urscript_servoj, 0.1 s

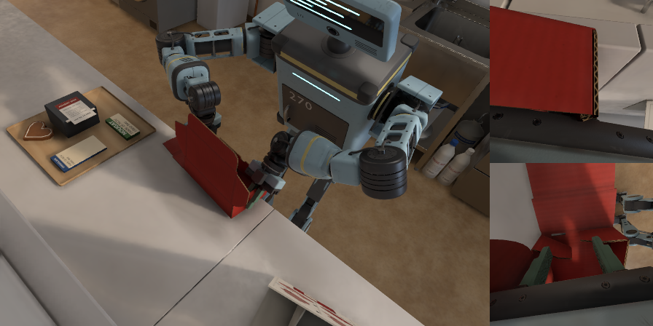R joints 101 44 -77 116 85 -99 -19, 435 -183 72, 0 -1 -100, -100 0 0, 64. L joints 125 14 -121 123 45 -76 115, 460 42 25, 65 -2 -76, 12 99 7, 12. Torso joints 444. Base. Camera 991 341 890, -56 -35 -75, -65 75 13
servoj([1.7617, 0.7612, -1.3357, 2.0235, 1.4812, -1.7254, -0.3278]) # right
rq_move(107) # right
servoj([2.1901, 0.2405, -2.1198, 2.1525, 0.7890, -1.3288, 2.0020]) # left
rq_move(227) # left
set_torso([0.444])
set_base([0.000, 0.000, 0.0000])

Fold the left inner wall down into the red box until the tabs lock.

servoj([1.7525, 0.7588, -1.3431, 2.0137, 1.4844, -1.7222, -0.3341]) # right
rq_move(106) # right
servoj([2.1584, 0.2153, -2.1551, 2.1335, 0.7318, -1.3519, 2.0316]) # left
rq_move(233) # left
set_torso([0.442])
set_base([0.000, 0.000, -0.0001])
